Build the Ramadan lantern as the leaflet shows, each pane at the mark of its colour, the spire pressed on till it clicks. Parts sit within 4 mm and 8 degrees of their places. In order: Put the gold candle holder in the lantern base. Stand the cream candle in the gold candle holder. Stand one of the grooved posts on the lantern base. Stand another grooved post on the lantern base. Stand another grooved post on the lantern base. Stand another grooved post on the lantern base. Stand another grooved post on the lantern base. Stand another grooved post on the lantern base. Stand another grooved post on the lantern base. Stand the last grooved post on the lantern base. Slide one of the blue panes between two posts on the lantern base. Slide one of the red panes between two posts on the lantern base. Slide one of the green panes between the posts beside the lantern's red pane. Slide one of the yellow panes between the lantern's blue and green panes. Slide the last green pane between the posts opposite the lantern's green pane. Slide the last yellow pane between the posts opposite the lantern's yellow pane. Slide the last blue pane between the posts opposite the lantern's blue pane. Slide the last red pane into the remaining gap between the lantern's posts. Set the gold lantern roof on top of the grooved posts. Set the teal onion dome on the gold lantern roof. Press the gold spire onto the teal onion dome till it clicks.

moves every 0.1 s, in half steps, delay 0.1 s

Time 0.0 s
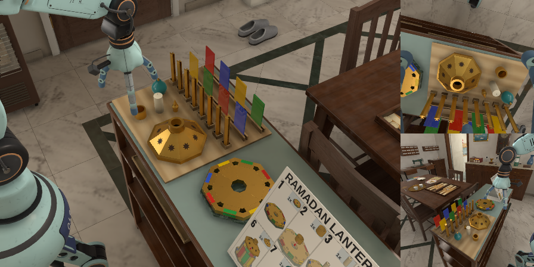C548 R453690466500600501478500597142t500418647i571541647m429541647e396590411

hold
R502492499
R503478501e500480500
R503466501e502462504
R503468501e503456505
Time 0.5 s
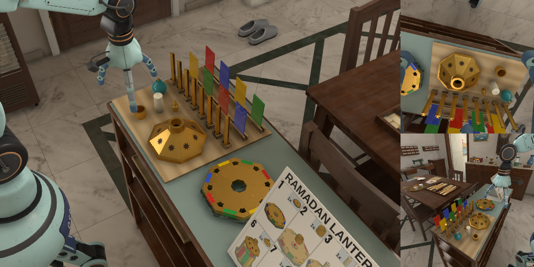C548 R453685466501600501478500597142t500418647i571541647m429541647e396587411

R500486500e502470504
R496500500
hold
hold
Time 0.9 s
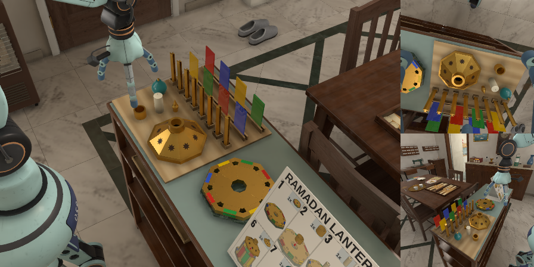C548 R453684466500600500478500597142t500418647i571541647m429541647e396582412

hold
hold
B500501501
B501505506
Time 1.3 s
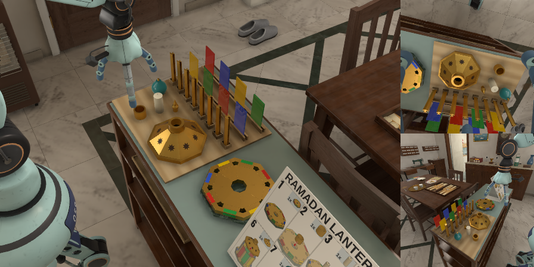C548 R453683466500600501477500597142t500418647i571541647m429541647e396583412

B502512513
B503519520
B504525526
B504529531
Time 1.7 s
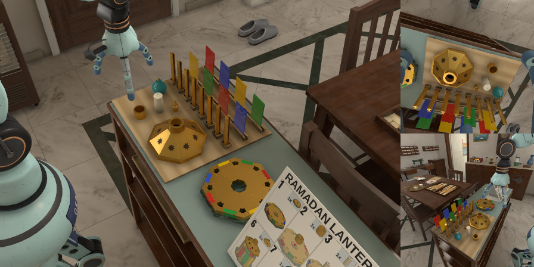C548 R449683475500600501473499596142t500418647i571541647m429541647e396583416

B504532535
B504533537
B505534538
B505534537
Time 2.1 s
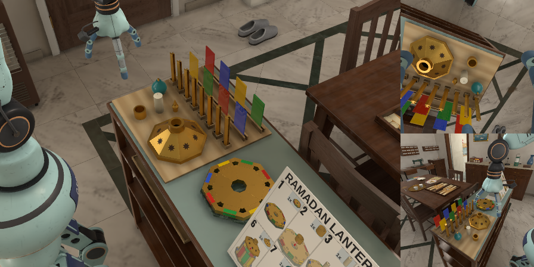C548 R439683498500600500462500592142t500418647i571541647m429541647e392583435

B504532534
B504528531
B503523526
B503518520
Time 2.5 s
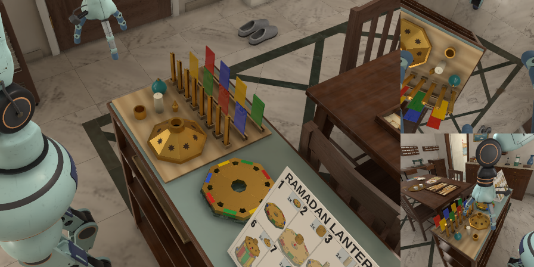C548 R429683514500600500454500589142t500418647i571541647m429541647e389583445

B502511513
B501505506
hold
hold
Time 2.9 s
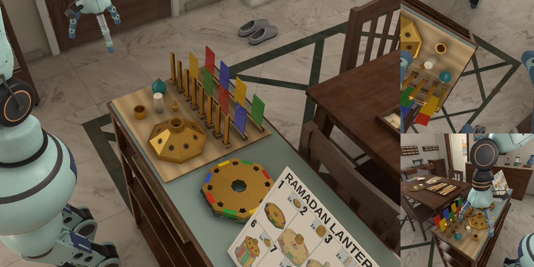C548 R426683520500600500451500587142t500418647i571541647m429541647e387583451

hold
hold
R510484497497520499500
R522470491496542496500
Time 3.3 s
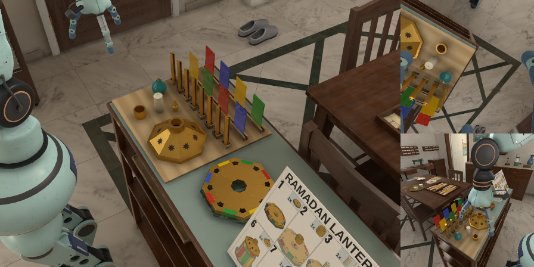C548 R426683519500600500453500588142t500418647i571541647m429541647e387583451

R527472487495556494500
R530482488495564494500
R532490488494568492500
R534494488493568490500
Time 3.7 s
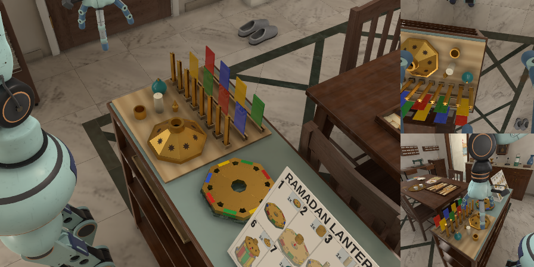C548 R432678516503600496495504600142t500418647i571541647m429541647e387583450

R533498486495566489500
R533502486496568488500
R533504486498568487500
R533506486497566486500
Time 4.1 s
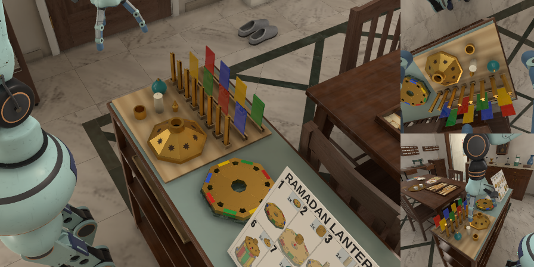C548 R440677513507599489545506589142t500418647i571541647m429541647e389583453

R531510487497564486500
R528516488499560485500
R522518491501548488500
R514518493499530494500
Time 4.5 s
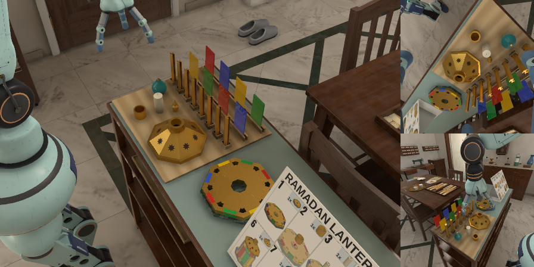C548 R447680510511598484583500556142t500418647i571541647m429541647e392584456

R509516496498516496500
R504514500500508496500
R502508499501502497500
hold
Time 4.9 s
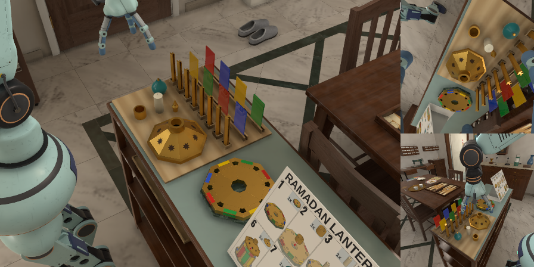C548 R448683510512598483587498549142t500418647i571541647m429541647e393585458

hold
hold
R500508500t500512500i490494500m510494500
R500518500
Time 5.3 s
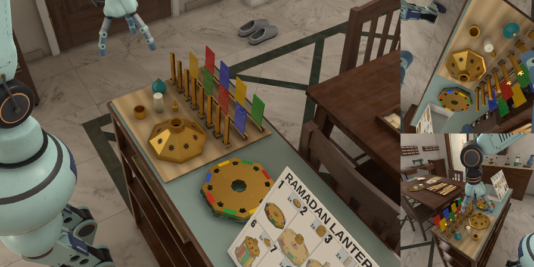C548 R448684509512598483587498549142t500418647i571541647m429541647e393584458

R500528500501502502500t500511500i491495500m509495500
R500534500t500507499i491495499m509495499
R500538500503502501500t500506500i491495500m509495500
R500540500505504502500t500505500i491495500m509495500
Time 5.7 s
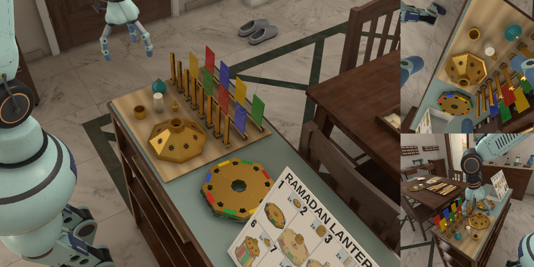C548 R448690509511598483588499548117t500433647i557533647m443533647e395585460

R499540498505504502500t500506500i490494500m510494500
R499540498505504502500t500507500i490494500m510494500
R500540500505506502500t500508500i490494500m510494500
R500542500505506502500t500508500i490494500m510494500
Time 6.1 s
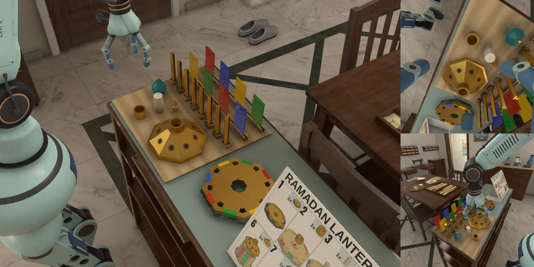C548 R448699509509599487589498545095t500440647i546526647m454526647e398586462

R500542500505504502500t500508500i490494500m510494500
R500540500505504502500t500508500i490494500m510494500
R499540498506506504500t500508500i495497500m505497500
R500540500506506504500t500511500i495497500m505497500
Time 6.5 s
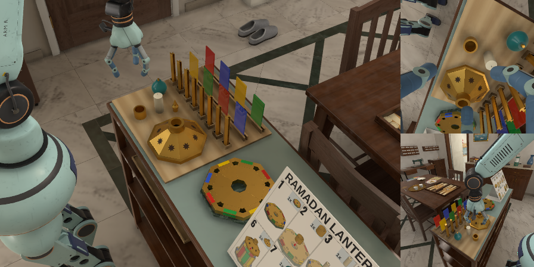C548 R448708509507599490591498542071t500450647i535520647m465520647e401588466

R500540500505504502500t500512500i496498500m504498500
R499542498505504502500t500505500i498499500m502499500
R499550498506506504500t500507499i488494497m512494497
R500560500506508504500t500504500i499500500m501500500
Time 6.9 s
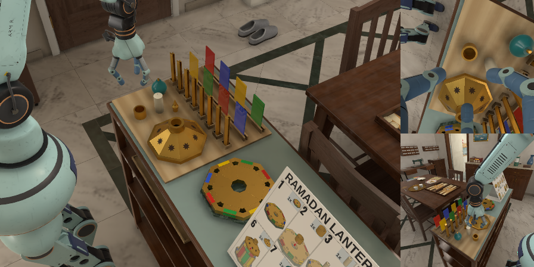C548 R448719509504600494593499537057t500461647i530517647m470517647e407591471

R500572500509508504500t500509498i491495497m509495497
R499582498509508504500t500502500i504502501m496502501
R499572498506508504500
R499554498
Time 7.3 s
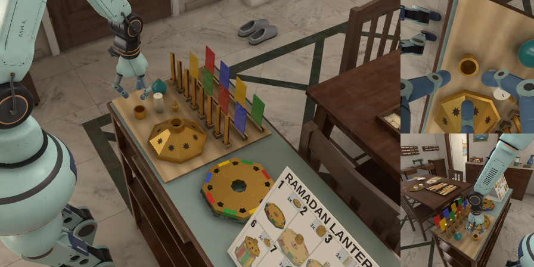C548 R448735509500600499595500531049t500467646i527516646m473516646e417598478

R500536500
R500526500502500499500
R500518500t500499500
R500514500
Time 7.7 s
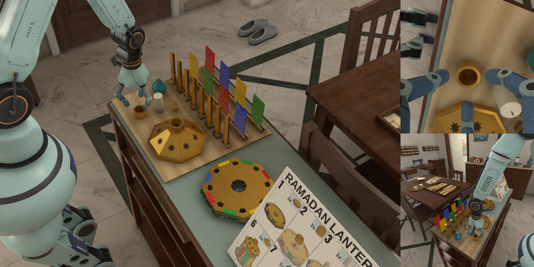C548 R448742509500600500595500531053t500466646i530517647m470517647e421601481

hold
hold
hold
hold
R500520500
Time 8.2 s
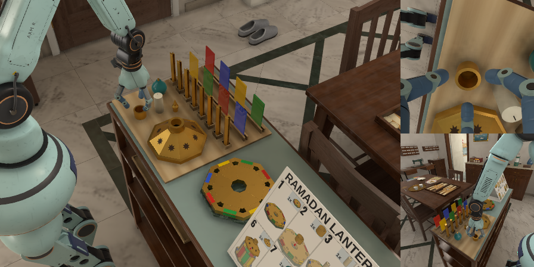C548 R448743509500600500595500531053t500465646i530517647m470517647e421602482

R502538499t500503500i498499500m502499500
R502538499t500504499i494497498m505497498
R502526499t500503500i498499500m502499500
R499514498t500505499i493495498m508495498
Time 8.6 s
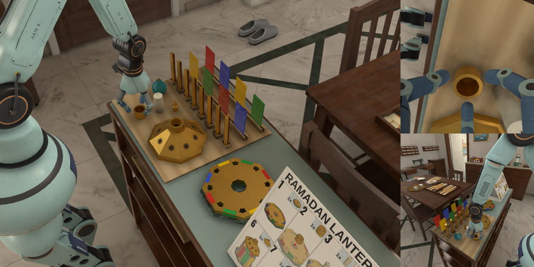C548 R448749509500600500595500531050t500467646i528516646m472516646e425606485

Rt500499501i501500501m499501501
Rt500499501i502501501
Rt500503501i498499501m502499501
hold
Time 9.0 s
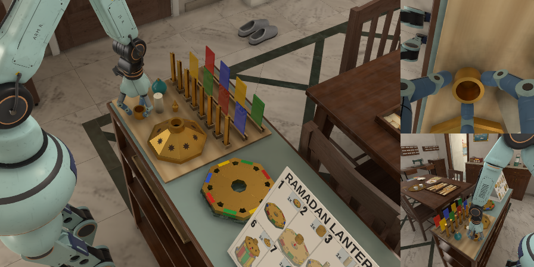C548 R448750509500600500595500531045t500468646i526515646m474515646e426607486

Rt500505500
Rt500505500i496498500m504497500
Rt500505500i500501500m500499500
Rt500503500
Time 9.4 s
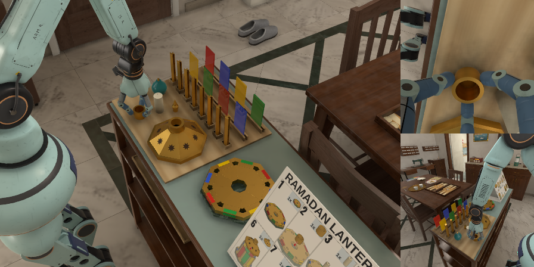C548 R448750509500600500595500531037t500474647i523513647m477513647e426607486

Rt500506497i491495496m509495496
Rt500511495i483490492m517490492
hold
Rm516492493
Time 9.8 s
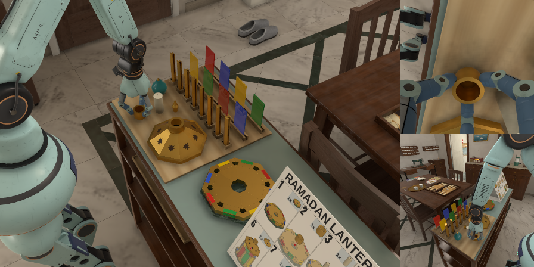C548 R448750509500600500595500531035t500476646i522513646m478513646e426607486

Rt500511495
Rm516492493
Rt500512495i484491493m517491492
R500496500
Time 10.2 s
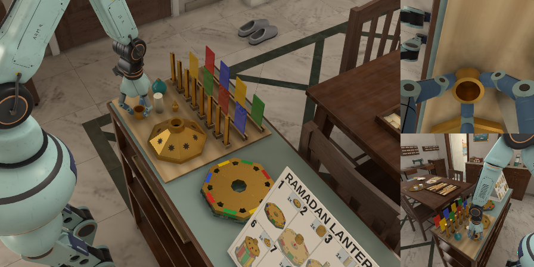C548 R448750509500600500595500531034t500476646i522513646m478513646e426607486

R500482500i483490492m518491492
R504462498t500512495
R513434487500504500500t500513495i482490492
R527414473500510500500t500514494i481490491m519490491
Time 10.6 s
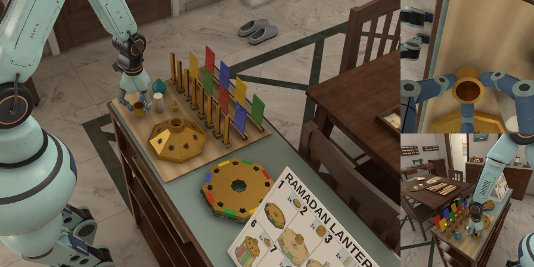C548 R449745509500600500595500531034t500476646i522513646m478513646e423604484

R548416454500518500500t500515494i479489490m521489490
R566428436498526501500
R578448423498530501500
R586462417500532500500
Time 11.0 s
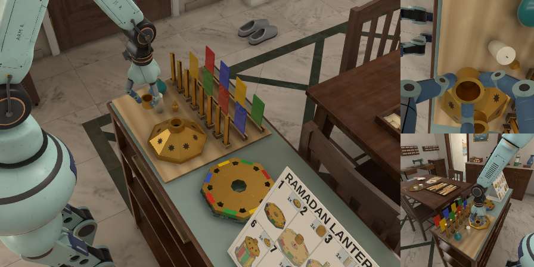C548 R460727497500600500599500516034t500476646i522513646m478513646e418595470

R587478414500534500500
R590486412497534499500
R590494412497534499500
R590502412497534499500
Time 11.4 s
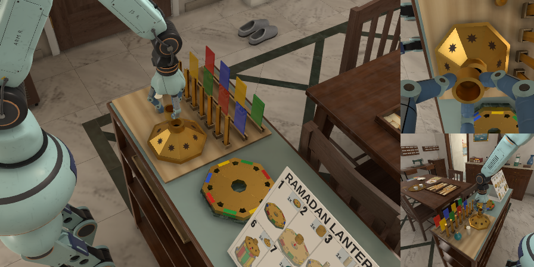C548 R479723479500600501600500491034t500476646i522513646m478513646e423595461

R592508412497534499500
R590514412497534499500
R589520413499534498500
R590526411499534498500
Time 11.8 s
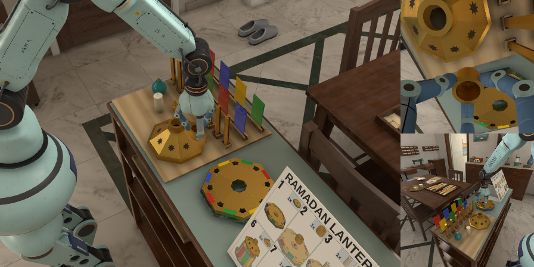C548 R499724460499600500594501466034t500476646i522513646m478513646e434601454

R589532413499532498500
R584538418497530499500
R573542430497524499500
R559542444499516498500
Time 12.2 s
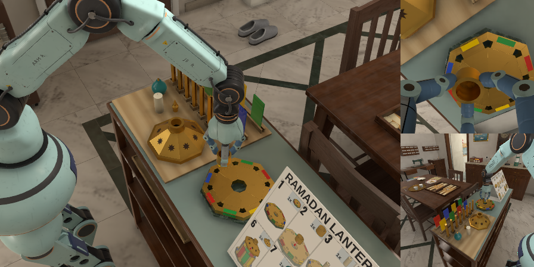C548 R519732440499600500583501444034t500476646i522513646m478513646e451617444

R541540462499508498500
R526538476499504498500
R513532487
R506524495
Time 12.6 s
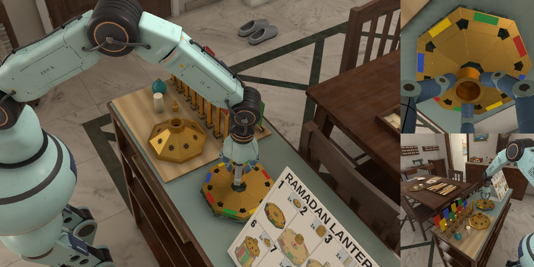C548 R525740434499600500580501440034t500476646i522513646m478513646e456624441

R502518499
R500514500499500498500
hold
R500502500
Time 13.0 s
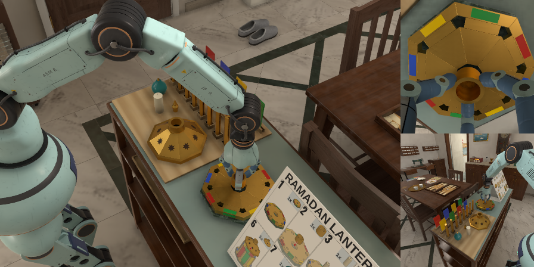C548 R526743433500600500580500440034t500476646i522513646m478513646e458627440

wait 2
R502500499
R502502499502500499500
R502506499
R501508497
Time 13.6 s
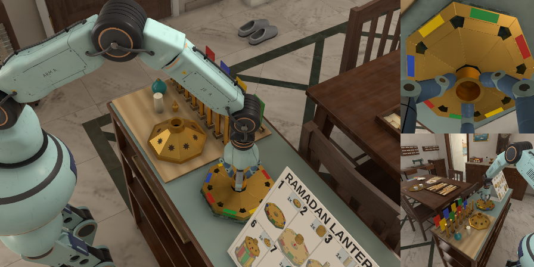C548 R526744433500600500580500440034t500476646i522513646m478513646e458627440

R502508499
R500506500
R500506500
R500508500
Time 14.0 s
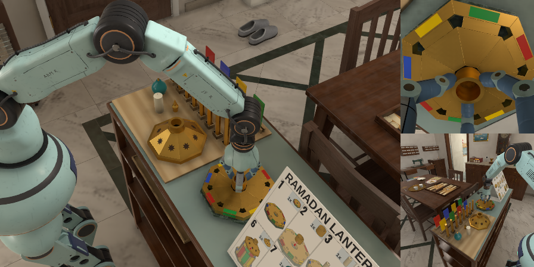C548 R526746433500600500580500440034t500476646i522513646m478513646e459628440

R500508500
R500508500i479490490
R500508500
R500508500
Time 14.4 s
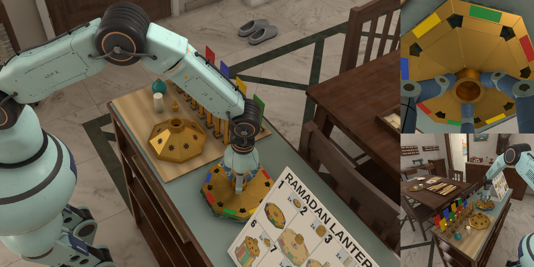C548 R526747433500600500580500440034t500476646i522513646m478513646e459629440

R500508500
R500506500
R500504500
hold
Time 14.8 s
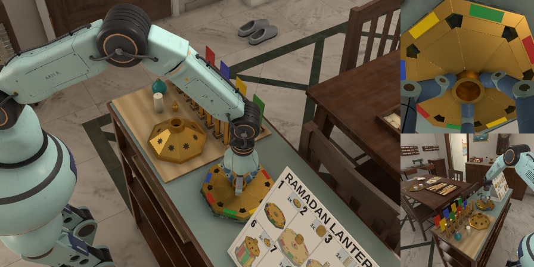C548 R526749433500600500580500440034t500476646i522513646m478513646e460630440

hold
R500502500t500507497i489495496m511494496
Rt500499500i499500500m501500500
Rt500498500i502501500m498501500
Rt500496500i503502500m497502500
Rt500493500i506503500m495503500
Rt500493500i506503500m494503500
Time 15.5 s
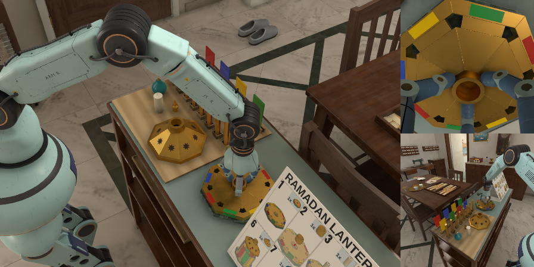C548 R526749433500600500580500440041t500472646i525515646m476514646e460630440

Rm494503500
Rm494503500
Ri502501500
Ri502501501
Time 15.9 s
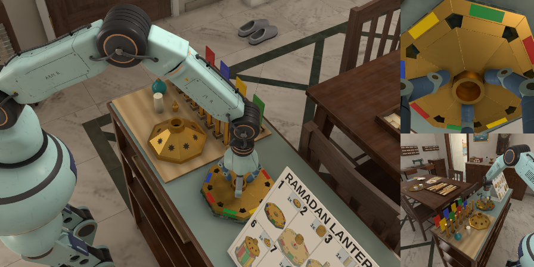C548 R526749433500600500580500440053t500467646i530517646m469518646e460630440

hold
Rm499500501
Rm502499501
R500492500
R500474500m503498500
R495454507i499499500
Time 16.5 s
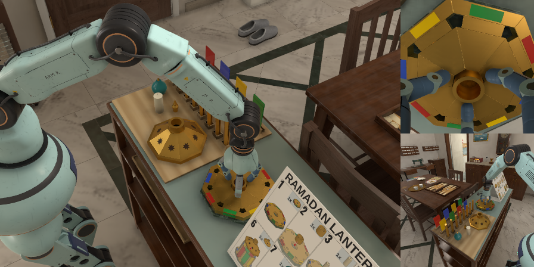C548 R526747433500600500580500440053t500467646i531518647m470517647e459629440

R484440521500496500500i498499500
R465438546500490500500t500501500i496498499m503498499
R445446574500482500500t500507499i490494497m510495497
R430458593501474502500t500502500i495497499m504498499
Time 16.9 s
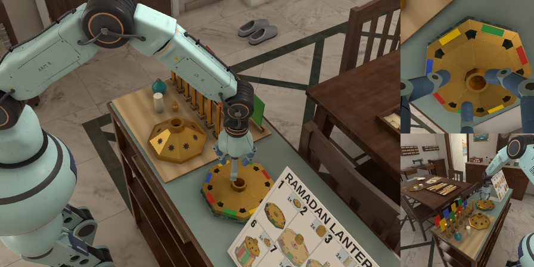C548 R521735440501600500583499445049t500467646i528516647m472516646e454620443

R425470600501466502500t500508498i489494497m511494497
R424478603501464502500t500498501i503502502m496502502
R422482604501464502500
R422486604501464502500i506504502
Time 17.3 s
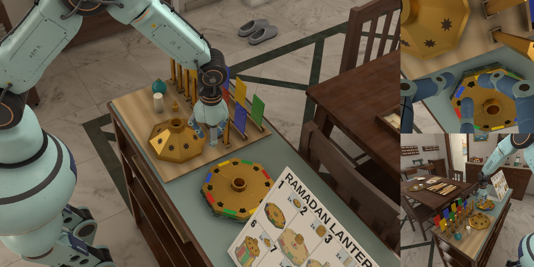C548 R502729465501600500595499470040t500471646i524514646m476514646e439606456

R422490604501464502500
R422492604501462502500
R422496604501462502500i501500500
R422500604501464502500
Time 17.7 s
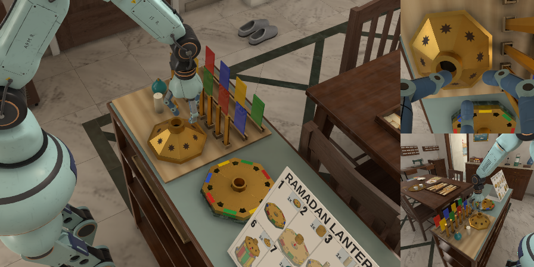C548 R485727487501600500600499497046t500469647i526516647m473515647e430601465

R421504606501466502500
R427506599501470502500
R437510585501478502500
R451516567501486502500
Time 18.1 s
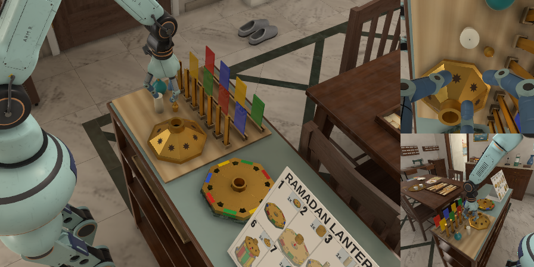C548 R471728506500600500598500518046t500469647i527515647m473515647e424599473

R465520546
R480522528503498501500
R490524512
R497522504
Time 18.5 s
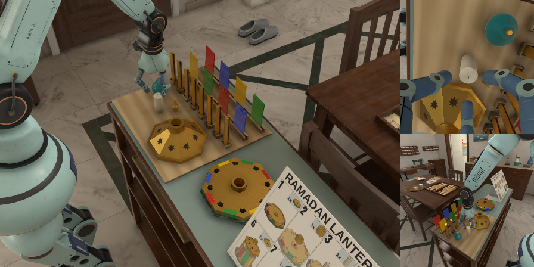C548 R464732515500600500597500523046t500469647i527515647m473515647e423601479

R501516502500500500500
R502510499
R500506500
hold
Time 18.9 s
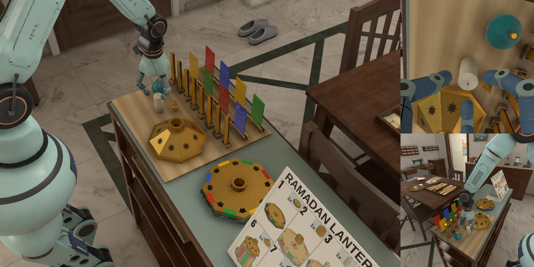C548 R464735515500600500597500523046t500469647i527515647m473515647e425603481

hold
hold
R500518500
R500536500i499500500m501500500
R501536502t500505499i493496498m507496498
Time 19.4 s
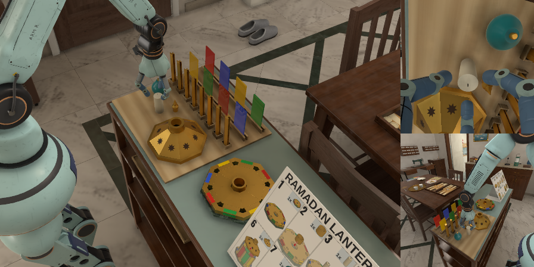C548 R464737515500600500597500523046t500469647i527515647m473515647e425604481

R500528500t500503500i497499500m502499500
Rt500506498i492495497m508495497
R500504500t500500501i501501501m499501501
hold
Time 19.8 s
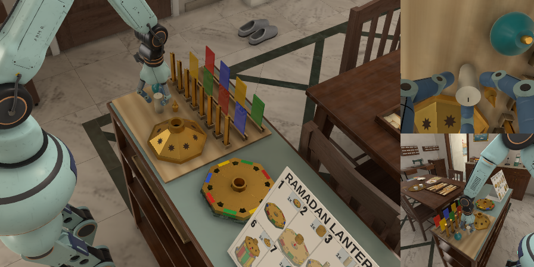C548 R464743515500600500597500523035t500474646i521512645m479512645e428608484

Rt500503501i498499501m502499501
Rt500505500
Rt500506500
Rt500505500i496497500m504497500
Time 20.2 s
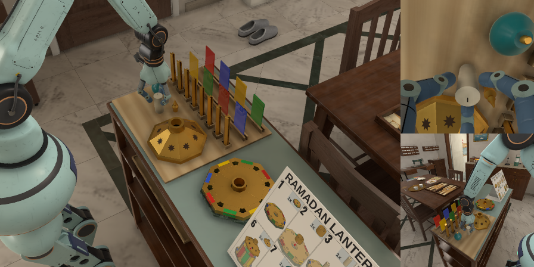C548 R464743515500600500597500523032t500476647i521512646m479512647e428608484

Rt500505500i496498500m504498500
Rt500501500i500499500m501499500
Rt500507497i492495496m508495496
Rt500512493i485491491m516491491
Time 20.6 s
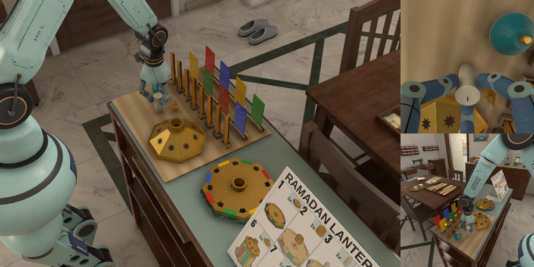C548 R464743515500600500597500523027t500479647i519511647m481511647e428608484

Rt500517491i480489488m520488488
hold
Rt500515493
hold
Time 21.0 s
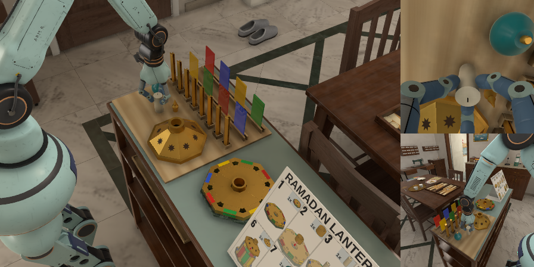C548 R464743515500600500597500523024t500481646i517510646m482511646e428608484

hold
R500480500
R503458496
R512430483500504500500
R523412466500510500500
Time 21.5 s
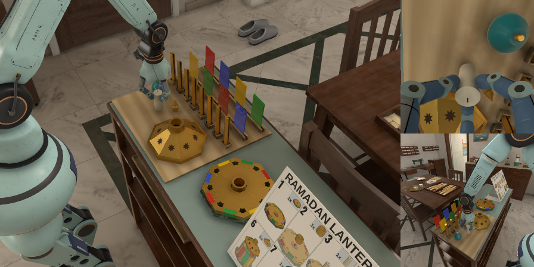C548 R464737515500600500597500522024t500481646i517510645m482511646e424603479

R545414442500518500500
R561430420498524501500
R570452407498528501500
R574468403500530500500
